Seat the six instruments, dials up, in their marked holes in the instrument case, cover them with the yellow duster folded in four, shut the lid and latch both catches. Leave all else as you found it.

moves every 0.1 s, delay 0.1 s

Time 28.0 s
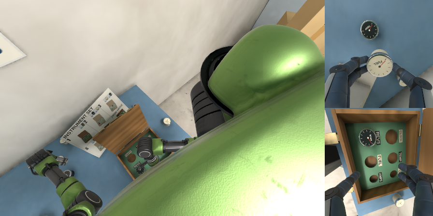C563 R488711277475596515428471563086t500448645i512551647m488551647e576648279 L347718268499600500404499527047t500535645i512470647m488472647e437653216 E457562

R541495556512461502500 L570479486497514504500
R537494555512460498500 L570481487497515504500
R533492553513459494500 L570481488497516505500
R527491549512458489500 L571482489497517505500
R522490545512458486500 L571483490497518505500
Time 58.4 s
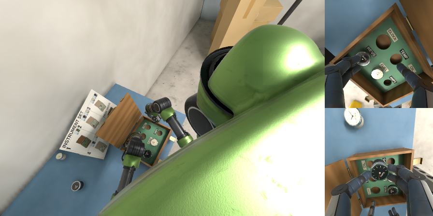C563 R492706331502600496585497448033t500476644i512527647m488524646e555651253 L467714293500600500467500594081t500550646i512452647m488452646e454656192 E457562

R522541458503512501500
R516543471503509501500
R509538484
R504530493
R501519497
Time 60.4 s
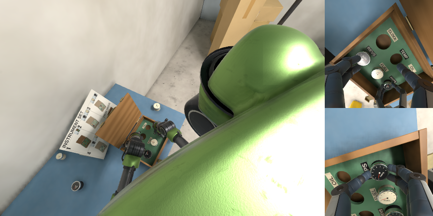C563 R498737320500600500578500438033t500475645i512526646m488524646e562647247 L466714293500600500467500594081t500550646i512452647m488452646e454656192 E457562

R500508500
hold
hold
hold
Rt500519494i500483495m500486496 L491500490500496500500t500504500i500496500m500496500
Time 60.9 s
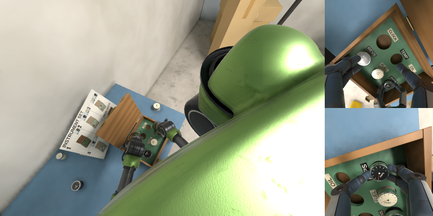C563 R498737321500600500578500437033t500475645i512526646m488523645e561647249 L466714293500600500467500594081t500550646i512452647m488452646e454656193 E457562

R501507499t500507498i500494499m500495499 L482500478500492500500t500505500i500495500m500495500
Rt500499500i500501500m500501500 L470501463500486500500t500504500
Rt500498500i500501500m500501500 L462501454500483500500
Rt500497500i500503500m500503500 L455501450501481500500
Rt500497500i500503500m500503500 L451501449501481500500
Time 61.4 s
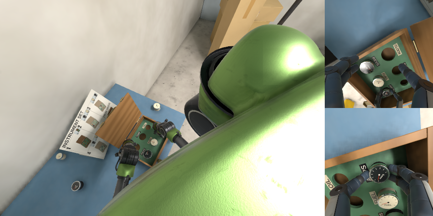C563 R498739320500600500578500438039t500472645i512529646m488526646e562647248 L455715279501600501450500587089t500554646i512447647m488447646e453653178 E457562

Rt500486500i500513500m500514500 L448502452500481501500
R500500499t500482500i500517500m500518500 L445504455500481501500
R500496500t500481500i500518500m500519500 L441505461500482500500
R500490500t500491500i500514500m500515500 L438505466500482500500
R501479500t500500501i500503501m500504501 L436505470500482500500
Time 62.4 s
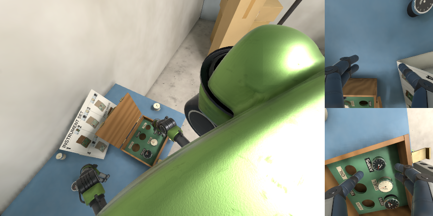C563 R498723320500600500578500438069t500457646i512543647m488543647e564645245 L408718251502600502413500550089t500554646i512447647m488447646e479650176 E457562

R500476500 L433507470499477501500
R500488500 L434507469498477501500
L434508470498478501500
L436510471498480501500
L444519476499483501500
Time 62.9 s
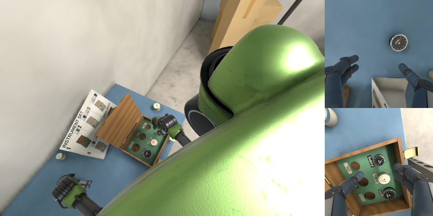C563 R499715320500600500578500438068t500457646i512542647m488542647e566644243 L378722237501600501401501517089t500554646i512447647m488447646e472655196 E457562

L455527481499487501500
L471530489
L485527495499496501500
L495519498
hold
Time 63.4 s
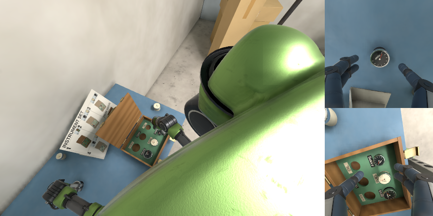C563 R499715320500600500578500438068t500457646i512542647m488542647e566644243 L367732232500600500400500505089t500554646i512447647m488447646e462656201 E457562

hold
L500501500
hold
hold
hold
hold
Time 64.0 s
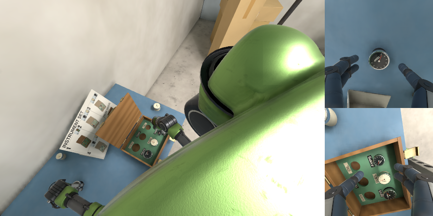C563 R499715320500600500578500438068t500457646i512542647m488542647e566644243 L366733232500600500400500505089t500554646i512447647m488447646e462656201 E457562

hold
L501499500
R500500501
hold
hold
L501500500
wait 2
L501504500t500495500i500505500m500506500
L501509500
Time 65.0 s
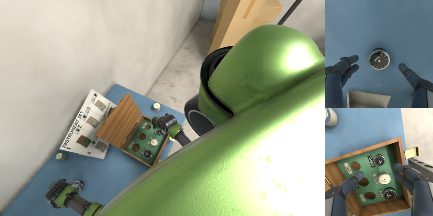C563 R498715321500600500578500438068t500457646i512542647m488542647e565644243 L367734233500600500400500505088t500553646i512448647m488448646e462656201 E457562

L501515500i500505500m500506500
L501517500t500495500i500505500m500506500
L501516500t500495500i500505500m500506500
L501512500t500495500i500505500m500506500
L500507500t500495500i500505500m500506500
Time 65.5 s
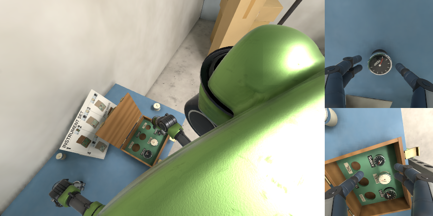C563 R499715321500600500578500438068t500457646i512542647m488542647e565644243 L367740233500600500400500505072t500545646i512455646m488457646e460656202 E457562

Lt500495500i500505500m500505500
Lt500495500i500505500m500505500
Lt500495500i500505500m500505500
Lt500495500i500505500m500505500
Lt500495500i500505500m500505500
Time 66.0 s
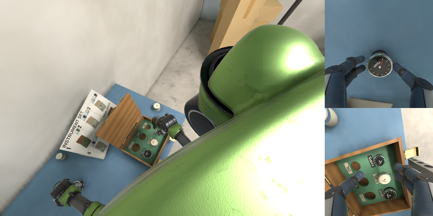C563 R498715321500600500578500438068t500457646i512542647m488542647e565644243 L367741233500600500400500505060t500539646i512461647m488463646e460656202 E457562

Lt500495500i500505500m500505500
Lt500501500i500505500m500505500
Lt500502500i500505500m500504500
Li500505500m500499500
Li500505500
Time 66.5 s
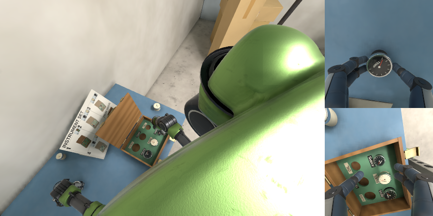C563 R498715321500600500578500438068t500457646i512542647m488542647e565644243 L367741233500600500400500505052t500538646i512468647m488469646e460656202 E457562

Lt500499500i500501500m500501500
Lt500488498i500507499m500509499
Lt500477494i500515496m500517496
Lt500471491i500521493m500521494
Lt500474492i500522493
Lt500474492i500524493m500522494
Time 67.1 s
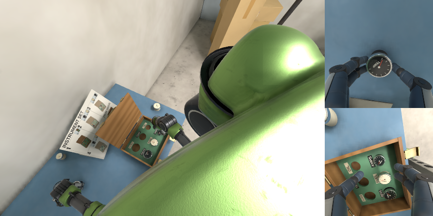C563 R499715321500600500578500438068t500457646i512542647m488542647e566644243 L367741233500600500400500505047t500534645i512469646m488470646e460656202 E457562

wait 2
L501491500
L501480500
L502461501
L506448503500501501500
L521450514499505502500
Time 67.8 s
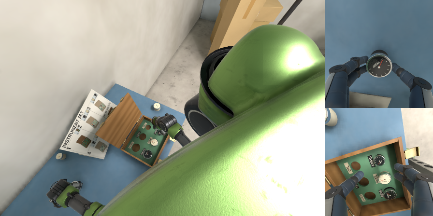C563 R499715321500600500578500438068t500457646i512542647m488542647e566644243 L367731233500600500400500505047t500534645i512469646m488470646e463656201 E457562

L537461525499509503500
L552474532499514503500
L560481533499516504500
L564484531500518503500
L566484528500519503500
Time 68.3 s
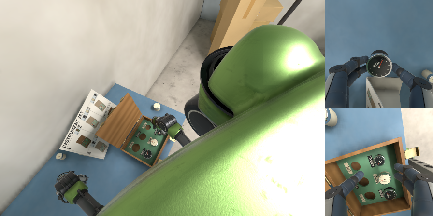C563 R498715321500600500578500438068t500457646i512542647m488542647e565644243 L386719245494600499403495523047t500534645i512469646m488470646e474654189 E457562

L567483526500520502500
L567483525500521502500
L567483525500521501500
L567482525500520501500
L566481527501520500500
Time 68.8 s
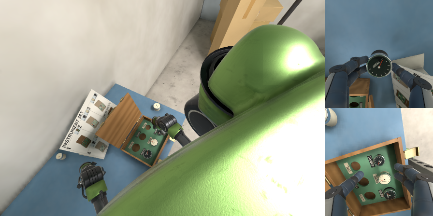C563 R498715321500600500578500438068t500457646i512542647m488542647e565644244 L413712256490600500414491550047t500534645i512469646m488470646e473649171 E457562

L564480530501520500500
L561481535501520500500
L559483540500519500500
L555488547500519499500
L550493553500519498500
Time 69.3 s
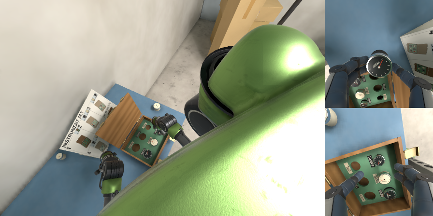C563 R498715321500600500578500438068t500457646i512542647m488542647e565644244 L436705269489599503429490570047t500534645i512469646m488470646e459649168 E457562

L545499558499519497500
L542505561499518496500
L539512562498519496500
L538517561497520496500
L537520560497521496500
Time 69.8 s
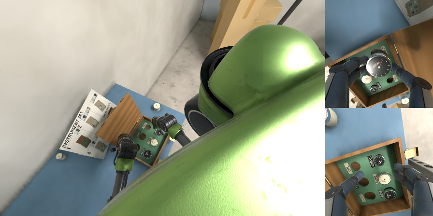C563 R498715321500600500578500438068t500457646i512542647m488542647e565644243 L455707295494600503452495588047t500534645i512469646m488470646e455656192 E457562

L536524557497520495500
L530529547498517496500
L523534535499513497500
L514533520499509498500
L507528509
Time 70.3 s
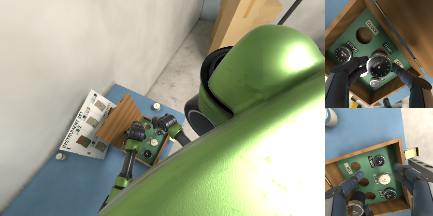C563 R498716320500600500578500438068t500457646i512542647m488542647e565644243 L466719313499600500473500596047t500534645i512469646m488470646e458656211 E457562

L502518502
L500510500501500499500
hold
hold
hold
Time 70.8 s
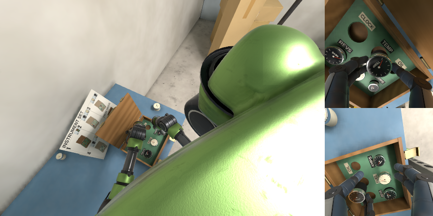C563 R498715320500600500578500438068t500457646i512542647m488542647e565644243 L467724314500600500474500597047t500534645i512469646m488470646e458656213 E457562

hold
hold
hold
L499499498
hold
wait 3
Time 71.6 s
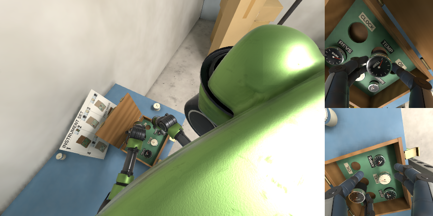C563 R498715320500600500578500438068t500457646i512542647m488542647e565644243 L467724314500600500474500597047t500534645i512469646m488470646e458656212 E457562

L500506498
L499513497
L499517497
L499517498t500474493m500523493
L500516499
L500515499
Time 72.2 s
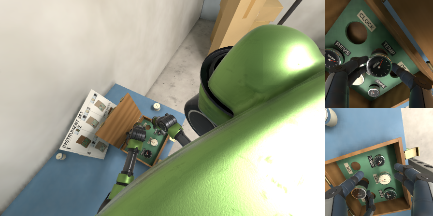C563 R498715320500600500578500438068t500457646i512542647m488542647e565644243 L467730313500600500474500597047t500534645i512469646m488470646e458656213 E457562

L500515499
L500514499
L500513499
L500512499
L500510499
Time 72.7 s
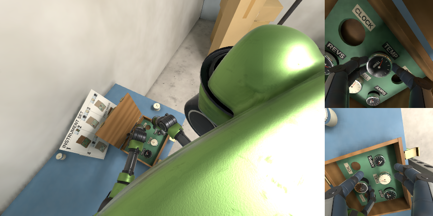C563 R498716320500600500578500438068t500457646i512542647m488542647e565644243 L466736313500600500474500597047t500534645i512470646m488470646e458656214 E457562

L500507499
L500504499
hold
hold
hold
R499498511499497499500t500491500i500509500m500508500 L500501499t500487497i500512497m500512497
